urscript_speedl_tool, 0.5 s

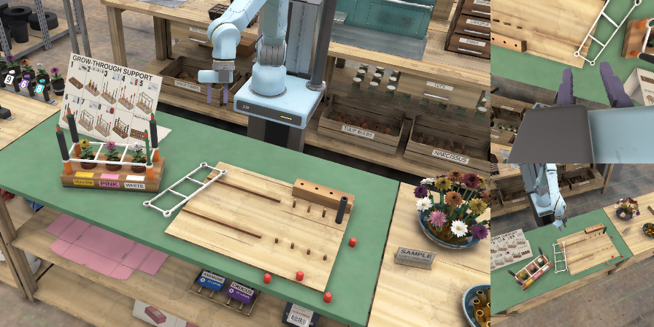R -29 717 1210, 3 94 -35, -100 1 -6, 38. Base. Camera 1064, 3 63 78, 100 -5 0

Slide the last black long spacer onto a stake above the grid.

speedl(in_tool([0.064, -0.212, 0.067, -0.07, 0.07, 0.17]), a=5)
rq_move(122)
set_base([0.000, 0.000, 0.000])
